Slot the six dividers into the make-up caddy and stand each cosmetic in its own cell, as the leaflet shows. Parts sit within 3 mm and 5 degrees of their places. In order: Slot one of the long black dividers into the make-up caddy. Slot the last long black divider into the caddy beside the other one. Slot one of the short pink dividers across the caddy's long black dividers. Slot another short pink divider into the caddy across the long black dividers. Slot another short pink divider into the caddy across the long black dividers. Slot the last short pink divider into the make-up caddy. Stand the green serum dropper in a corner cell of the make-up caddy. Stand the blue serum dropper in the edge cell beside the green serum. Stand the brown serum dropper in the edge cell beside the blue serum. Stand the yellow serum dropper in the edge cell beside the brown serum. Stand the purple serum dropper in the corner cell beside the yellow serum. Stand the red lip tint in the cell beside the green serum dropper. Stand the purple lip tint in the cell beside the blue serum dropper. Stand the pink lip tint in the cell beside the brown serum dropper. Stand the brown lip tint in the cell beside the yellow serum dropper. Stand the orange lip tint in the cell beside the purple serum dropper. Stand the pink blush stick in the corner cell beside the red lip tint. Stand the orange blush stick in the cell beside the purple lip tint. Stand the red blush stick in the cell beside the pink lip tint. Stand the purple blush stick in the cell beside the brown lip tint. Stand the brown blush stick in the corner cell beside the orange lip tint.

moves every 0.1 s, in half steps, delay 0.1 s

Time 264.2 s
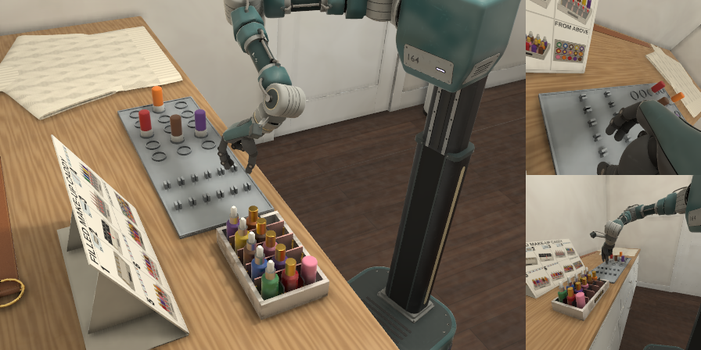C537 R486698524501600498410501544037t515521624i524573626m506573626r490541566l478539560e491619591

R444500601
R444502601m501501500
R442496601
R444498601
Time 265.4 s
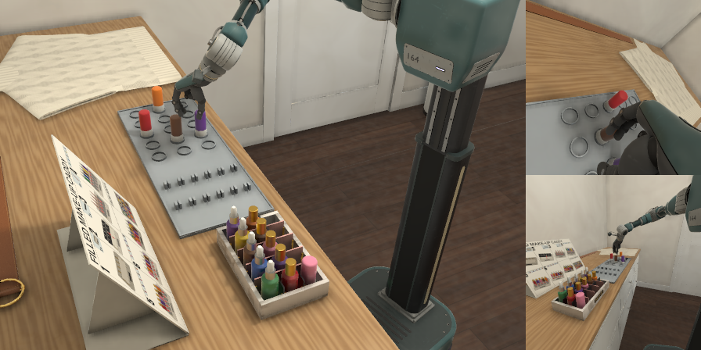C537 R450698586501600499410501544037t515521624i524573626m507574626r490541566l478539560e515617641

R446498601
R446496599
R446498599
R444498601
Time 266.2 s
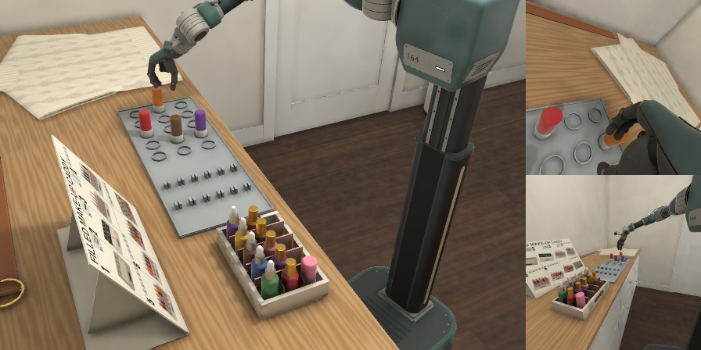C537 R427698627502600499410502543037t515521624i524573626m507574626r490541566l478539560e520616646

R467532563
R481534536
R494518514
hold
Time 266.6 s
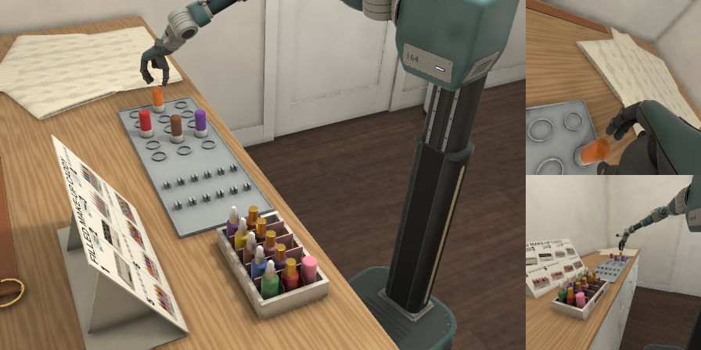C537 R420704639501600499410502544037t515521624i524573626m507574626r490541566l478539560e516618642

hold
hold
hold
R506500496
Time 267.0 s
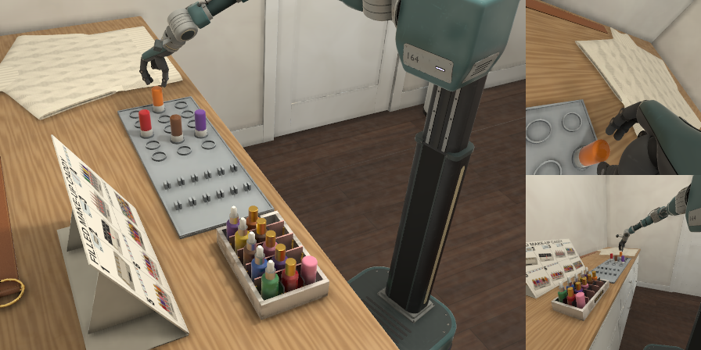C537 R420704639501600499410501544037t515521624i524573626m507574626r490541566l478539560e516618642

hold
hold
hold
R504520498
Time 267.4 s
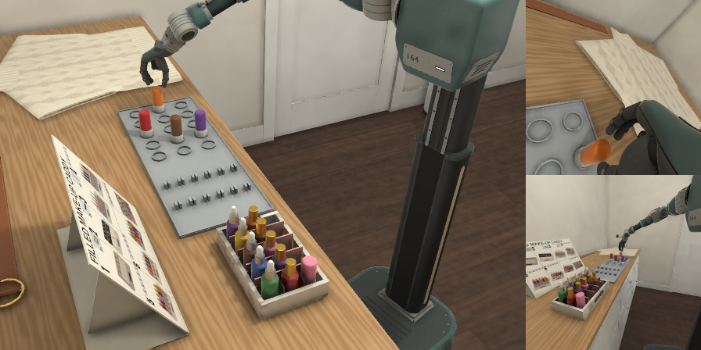C537 R421704638501600499410501544037t515521624i524573626m507574626r490541566l478539560e516618642

R502538498t500503500i500496500m500496500
R502534498t500505500i500494500m500494500
R502514498t500505500i500494500
R504502500t500505500i500494500m500494500
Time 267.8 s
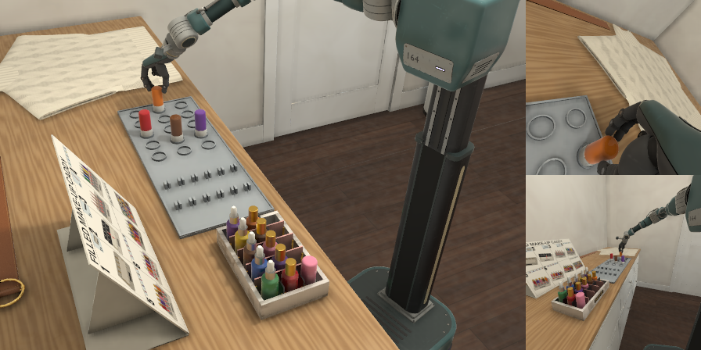C537 R420710638501600499410501544030t515524624i524568626m507569626r490541566l478539560e514619640

Rt500501500i499498500m500499500
Rt501507499i499497499m499497499l501500499
Rt501513497i499495498m499495498r500500497l501500497
Rt501515496i499493498m499493497
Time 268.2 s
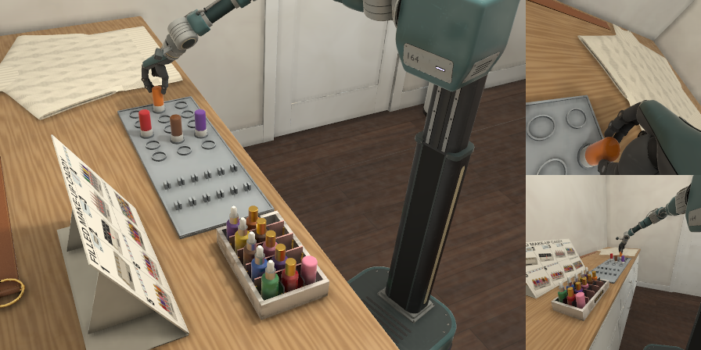C537 R420710638501600499410501544027t515525625i524567626m506567626r490541565l479539559e514619640

Rr500500497l501500497
Rt501515496i499491498m500492497r500500497l501500497
hold
R504496500m500493498r500500497l500500498
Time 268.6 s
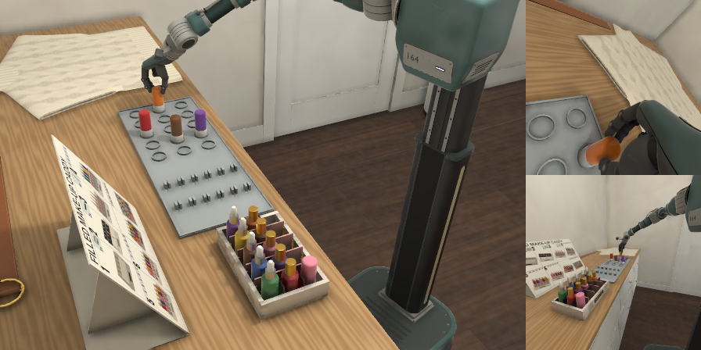C537 R420710638501600499410501544025t515526624i524566626m506567625r490540561l480539555e514620640

Rr500500497l500500498
hold
hold
R506474498r499501498l500501499
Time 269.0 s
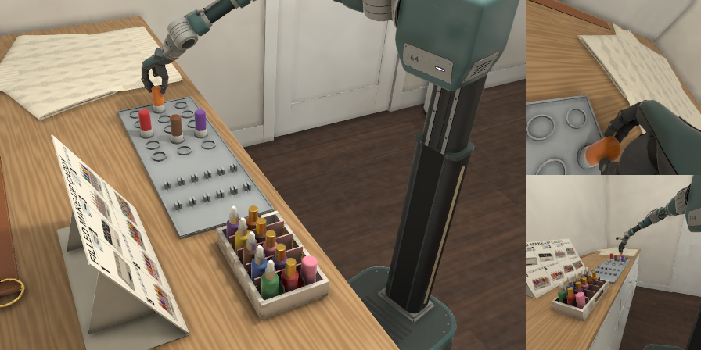C537 R420710639501600499410501544025t515526624i524566626m506567625r491540558l479539553e514619640

R508446494
R514420482
R525410466r500501499l500501499
R537414443
